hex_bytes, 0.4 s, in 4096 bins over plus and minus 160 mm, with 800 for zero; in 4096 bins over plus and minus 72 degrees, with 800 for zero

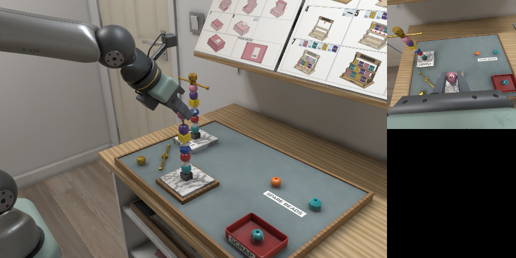R -37 304 705, 50 76 40, 62 0 -78, 26. Camera 525, -2 44 90, 100 4 0

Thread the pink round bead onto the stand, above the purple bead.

78D7F7883800800800FFF
